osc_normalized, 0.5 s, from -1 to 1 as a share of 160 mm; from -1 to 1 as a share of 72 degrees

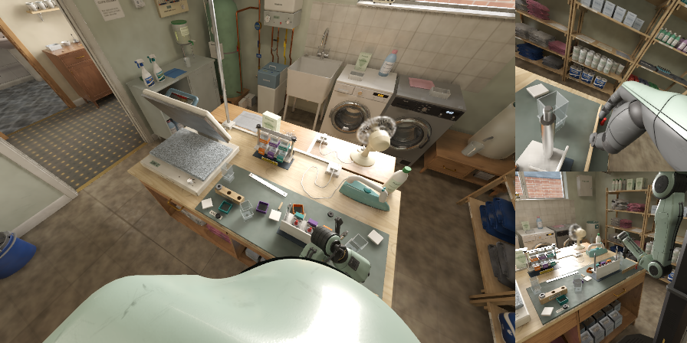R 429 -179 159, 24 -7 -97, -9 -100 5, 21, tips 19 28 149, 20 84 150, 8 52 89, -13 48 80. Base. Camera 94 40 944, 54 33 -78, 53 -85 0

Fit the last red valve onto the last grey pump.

[-0.189, -0.479, -0.354, 0.048, 0.151, -0.039, 0.64, 0.000, 0.000, 0.000, 0.000, 0.000, 0.000, 0.000, 0.000, 0.000, 0.000, 0.000, 0.000, 0.000, 0.000, 0.000]
